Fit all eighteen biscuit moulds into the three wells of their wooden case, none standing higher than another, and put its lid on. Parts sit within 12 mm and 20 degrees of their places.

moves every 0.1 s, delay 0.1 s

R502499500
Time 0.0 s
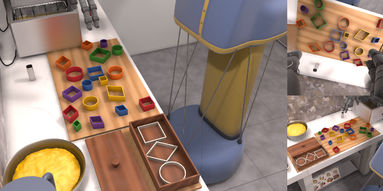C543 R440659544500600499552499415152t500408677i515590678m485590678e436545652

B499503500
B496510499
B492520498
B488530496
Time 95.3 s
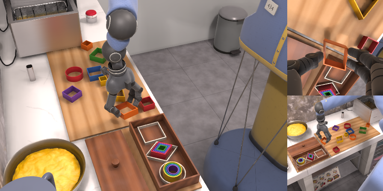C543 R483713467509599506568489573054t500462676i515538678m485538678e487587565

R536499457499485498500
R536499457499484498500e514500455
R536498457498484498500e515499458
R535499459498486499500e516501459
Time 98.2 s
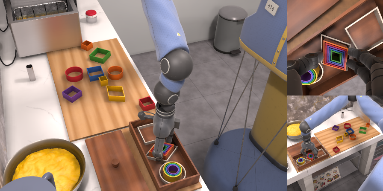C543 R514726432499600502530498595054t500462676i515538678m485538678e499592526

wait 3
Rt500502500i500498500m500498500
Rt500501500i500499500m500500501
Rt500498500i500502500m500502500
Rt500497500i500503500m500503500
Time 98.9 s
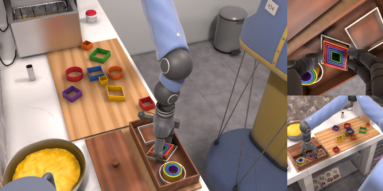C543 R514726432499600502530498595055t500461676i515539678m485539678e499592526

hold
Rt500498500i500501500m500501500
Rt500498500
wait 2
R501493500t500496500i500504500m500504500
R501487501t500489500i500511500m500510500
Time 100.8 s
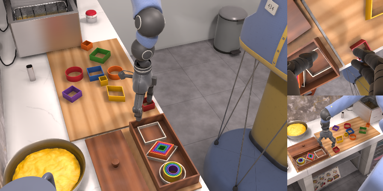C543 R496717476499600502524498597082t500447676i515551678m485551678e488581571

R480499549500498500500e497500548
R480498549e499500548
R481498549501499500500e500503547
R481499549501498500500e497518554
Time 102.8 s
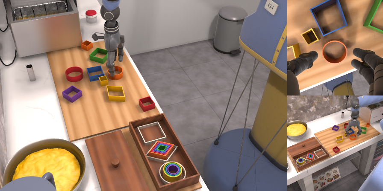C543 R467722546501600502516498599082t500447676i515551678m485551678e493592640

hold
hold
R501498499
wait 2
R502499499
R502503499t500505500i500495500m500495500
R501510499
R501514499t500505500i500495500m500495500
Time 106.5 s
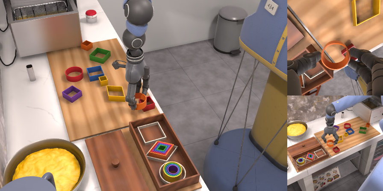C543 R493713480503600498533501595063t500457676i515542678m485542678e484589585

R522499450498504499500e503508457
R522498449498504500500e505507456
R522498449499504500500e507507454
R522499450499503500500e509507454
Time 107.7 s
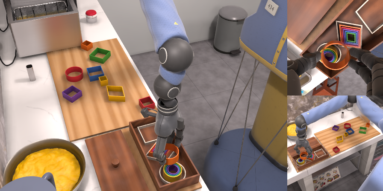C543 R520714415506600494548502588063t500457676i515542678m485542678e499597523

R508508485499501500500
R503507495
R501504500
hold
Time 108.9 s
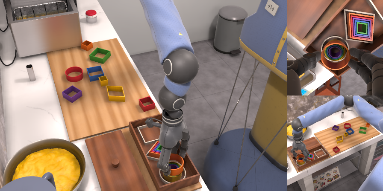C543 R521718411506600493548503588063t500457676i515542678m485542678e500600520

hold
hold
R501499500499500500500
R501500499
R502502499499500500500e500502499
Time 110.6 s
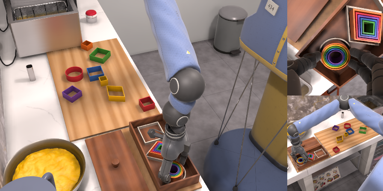C543 R522726410503600501548498588063t500457676i515542678m485542678e506603510

hold
Rt500502500i500498500m500498500
Rt500501500i500499500m500499500
Rt500498500i500502500m500502500
Rt500497500i500503500m500503500
Rt500497500i500504500m500504500
hold
Rt500498500
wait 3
R501493500
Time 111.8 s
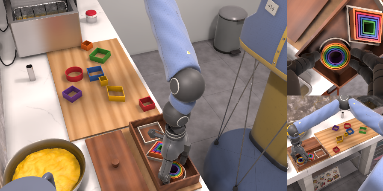C543 R522726410502600501548498588071t500453676i515546678m485546678e506603510

R500487501
R497479507500501500500
R492476516501502500500
R484481530501505500500
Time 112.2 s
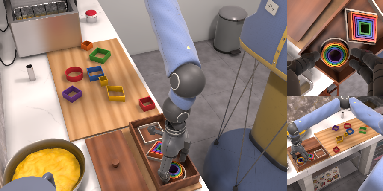C543 R521720412502600501549498587071t500452676i515546678m485546678e504598514

R478490542500507500500e478493539
R473496549500508500500
R473498549501508500500
R474499548501508499500
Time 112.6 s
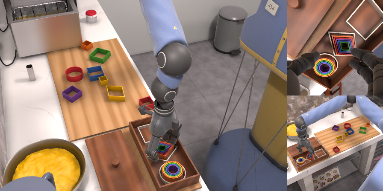C543 R512717427502600501556498583071t500452676i515546678m485546678e497596528

R475499547501508499500
R474499548501508500500e484499545
R474499548501508500500
R474498548501508500500
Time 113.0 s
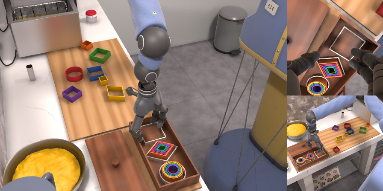C543 R501717448503600501566497575071t500452676i515546678m485546678e488596549

R474499548501508500500
R474499547501508500500
R475499547501508500500e493500546
R474498548501508501500e495499546
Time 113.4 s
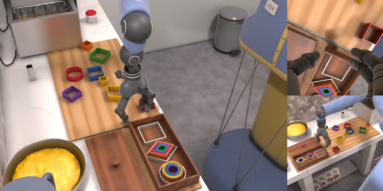C543 R489717468503600501574497567071t500452676i515546678m485546678e484596570

R475498547500508501500e496502547
R474499548500508500500e498503546
R474499548501508500500
R474498548501508500500
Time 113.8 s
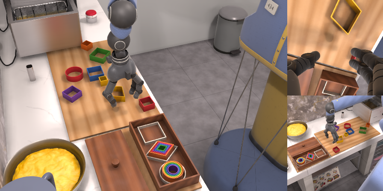C543 R478717489503600501582497557071t500452676i515546678m485546678e482596591

R474498547501508500500
R474499548501508500500e504503541
R474499548501508501500e505503539
R476500545501507501500e505505536
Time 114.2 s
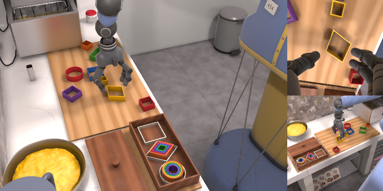C543 R466717510503600501588497547071t500452676i515546678m485546678e484597610

R478503542501507500500e505507533
R482507534500506500500e504509525
R487509524500504501500e503508518
R493510514501503501500
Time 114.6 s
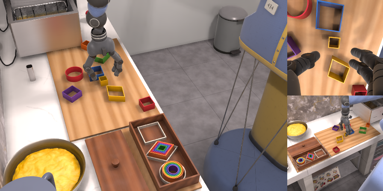C543 R456719529504600501593496537071t500452676i515546678m485546678e487600627

R498508506
R500504501
R501500500500501500500
hold
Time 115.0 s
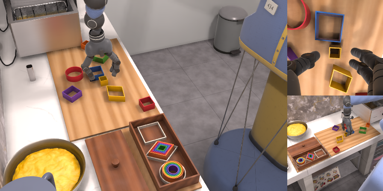C543 R454722532503600501593497536071t500452676i515546678m485546678e486601627

hold
hold
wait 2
R502498499
hold
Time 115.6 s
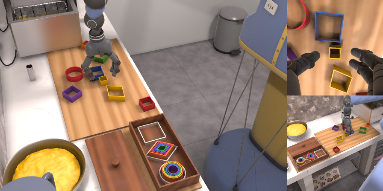C543 R454722532503600501594497535071t500452676i515546678m485546678e486601627

hold
hold
R501502499
R501506500
R501510500500499500500
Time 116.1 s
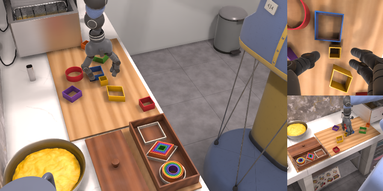C543 R454723532503600501594497535071t500452676i515546678m485546678e486601627

R501512500
R501510500
R502506500
R502501499
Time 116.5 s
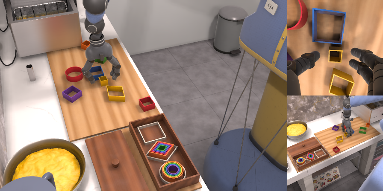C543 R454728532504600501593496536071t500452676i515546678m485546678e486604626

hold
hold
hold
Rt500505500i500495500m500495500
hold
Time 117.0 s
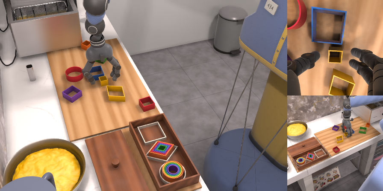C543 R454729532503600501593496536070t500453676i515546678m485545678e486604626

Rt500505500i500495500m500495500
Rt500505500i500495500m500495500
Rt500505500i500495500m500495500
Rt500505500i500495500m500495500
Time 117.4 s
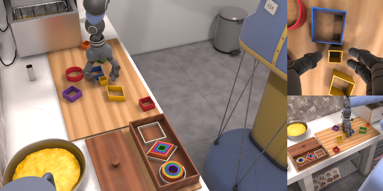C543 R454729532503600501593496536058t500459676i515540678m485540678e486604626

Rt500505500i500495500m500495500
Rt500505500i500495500m500495500
Rt500505500i500495500m500494500
Rt500505500i500495500m500494500
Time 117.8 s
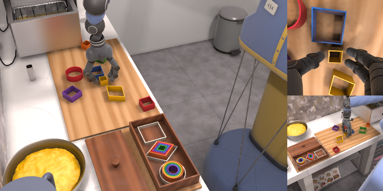C543 R454729532503600501593496536045t500466676i515533678m485533678e486604626

Rt500505500i500495500m500494500
Rt500505500i500495500m500494500
Rt500505500i500495500m500494500
Rt500505500i500495500m500494500
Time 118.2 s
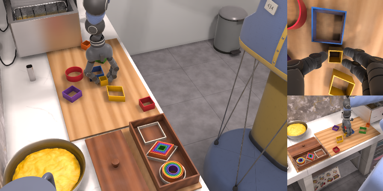C543 R454729532503600501593496536034t500471676i515528678m485527678e486604626

Rt500501500i500495500m500498500
Rt500501499i500499499m500498499
Rt500504499i500498499m500496499
hold
Rt500505499m500497499
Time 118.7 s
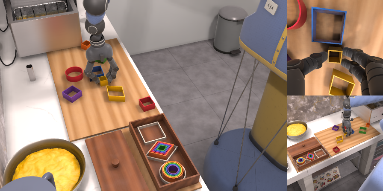C543 R454729532503600501593496536031t500472677i515526678m485524678e485604626

hold
hold
R501493500
R501486499
R503476497
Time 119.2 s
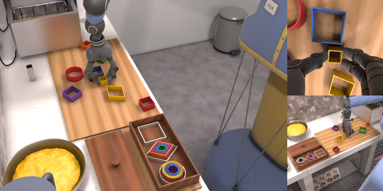C543 R454728532503600501593496536030t500473677i515526678m485525678e486604627

R506468492e502485497
R515468480e501480487
R524475466e499474470
R529486458e497479462
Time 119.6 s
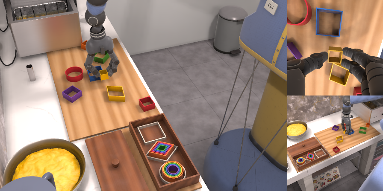C543 R458716526503600501593497536030t500473677i515526678m485525678e486594621

R530492456e496488462
R531498456500499500500
R532499456
R532499456
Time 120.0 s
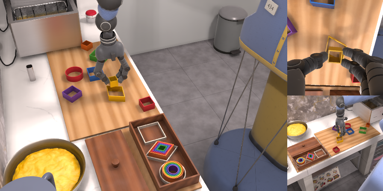C543 R469713509503600502593497536030t500473677i515526678m485525678e485591609

R532498456500500500500e497501459
R532498455e498501458
R532499455e500501456
R531499456
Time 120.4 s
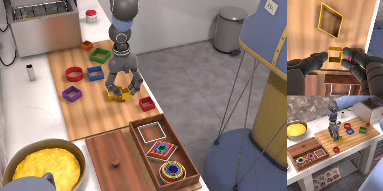C543 R484713488503600502593497536030t500473677i515526678m485525678e484590586

R531498456
R531498456
R532500456500499500500e505504455
R530504459e506506457
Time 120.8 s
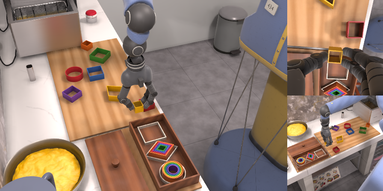C543 R495713471503600502593496536030t500473677i515526678m485525678e485591572

R527508462e506508461
R519515474
R511519486
R505517495
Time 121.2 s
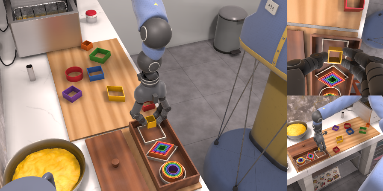C543 R506718455503600503593496537030t500473677i515526678m485525678e487595553

R502510499
R501504500
hold
hold
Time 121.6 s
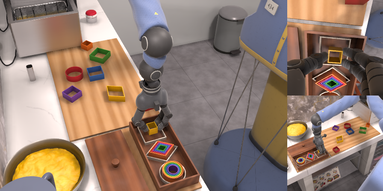C543 R506723455503600502593496537030t500473677i515526678m485525678e487598553

R501501499
R501504499499500500500
R501507499
R501507500
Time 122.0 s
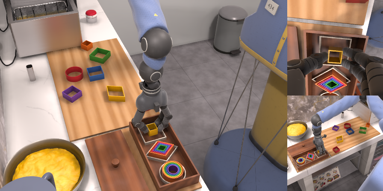C543 R506725455504600501593496537030t500473677i515526678m485525678e486599553

R501505499
R501503499
hold
hold
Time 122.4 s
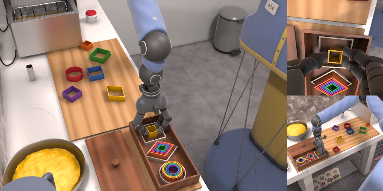C543 R506727454503600501593496537030t500473677i515526678m485525678e486600553

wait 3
Rt500502500i500499500m500498500
Rt500499500i500499500m500499500
Rt500498500i500502500m500502500
Rt500497500i500503500m500503500
hold
Ri500501500m500503500
hold
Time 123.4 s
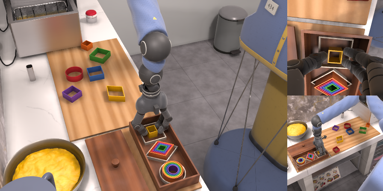C543 R506727454503600501593496537037t500470677i515529678m485529679e486601553

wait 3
R502493500t500492500i500508500m500507500
R501487501t500490500i500511500m500510500
R498479505500503500500i500509500
R494475512500506500500e499486517
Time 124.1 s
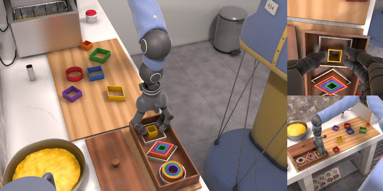C543 R506723455503600501593496537052t500462677i515537678m485536679e486598555

R489479523500512501500
R484488533501516501500
R481495538501518501500
R480498539501519501500e496493537
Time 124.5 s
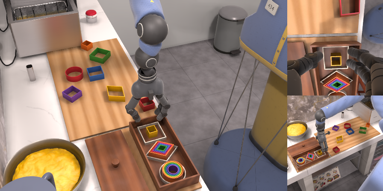C543 R501717464503600500598497522057t500460677i515539678m485539679e485595565

R481499538501519501500e500483534
R481498537501518501500e499490535
R481498538501518502500e497501538
R480499539501519502500e497505540
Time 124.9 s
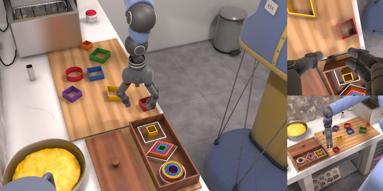C543 R492716482501600501600499491057t500460677i515539678m485539679e484591585

R480499538500519501500e499504539
R481498537500518501500e500504539
R481498538501518502500
R481499539501519502500
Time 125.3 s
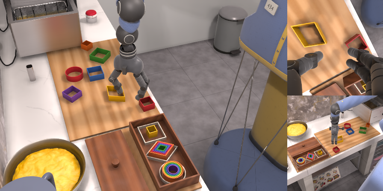C543 R484716497500600500595500467057t500460677i515539678m485539679e484592598

R481499538500519502500
R481499538500518502500e504506537
R481499538501518502500e505504534
R481499538501519502500e506504535
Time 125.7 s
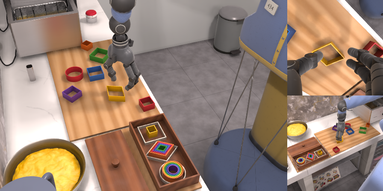C543 R474716516498600501580502440057t500460677i515539678m485539679e486594618

R481498537500518502500
R480498538500518502500
R480498538500519502500
R480499538500519502500e509507533
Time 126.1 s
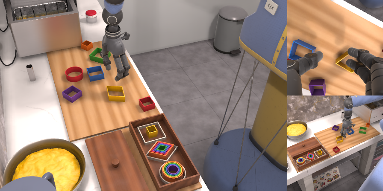C543 R466716530496600501564503423057t500460677i515539678m485539679e488596630

R481498538500518502500e510505531
R481498538500518503500e510507529
R481498538500519503500e511508530
R481499538500519502500e511509529
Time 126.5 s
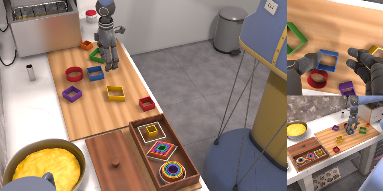C543 R457716547494600502540504408057t500460677i515539678m485539679e493599644

R481499538500518502500e511509527
R481498538500518503500e512507527
R481498538499518503500e512508525
R481498538499518503500e512509524
